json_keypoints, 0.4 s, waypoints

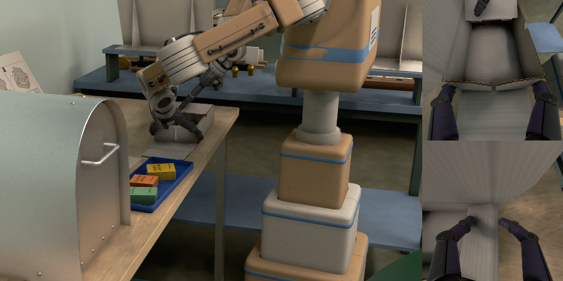R 455 -97 70, 64 10 -76, 13 -99 -2, 45, tips 0 -42 150, 0 19 147. L 409 97 26, 10 -70 -71, -99 -13 -1, 126, tips 0 76 145, 0 -71 147. Base. Camera -248 1589 580, 32 -89 -33, -94 -35 2
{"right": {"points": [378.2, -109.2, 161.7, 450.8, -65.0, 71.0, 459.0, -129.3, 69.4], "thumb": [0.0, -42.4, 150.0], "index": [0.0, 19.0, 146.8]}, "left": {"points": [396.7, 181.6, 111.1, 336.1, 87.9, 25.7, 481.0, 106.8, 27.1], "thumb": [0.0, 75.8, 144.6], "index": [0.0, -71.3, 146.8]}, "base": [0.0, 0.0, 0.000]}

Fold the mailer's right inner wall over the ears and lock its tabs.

{"right": {"points": [377.6, -109.9, 161.7, 453.1, -88.1, 70.5, 455.6, -108.0, 70.0], "thumb": [0.0, -27.3, 144.1], "index": [0.0, -12.6, 130.9]}, "left": {"points": [396.0, 181.5, 110.1, 334.8, 88.0, 25.0, 479.7, 106.6, 25.7], "thumb": [0.0, 78.2, 144.5], "index": [0.0, -73.5, 146.7]}}
